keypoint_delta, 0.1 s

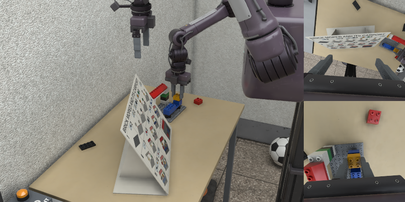R 110 825 1545, 0 100 0, 86 0 -51, 31. L -40 456 1201, 0 100 0, 22 0 98, 110. Base. Camera 902, -1 48 87, 100 1 0

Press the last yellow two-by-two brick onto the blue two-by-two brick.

R501510500527499485475499515 L500500501500500499500500499 B500500500
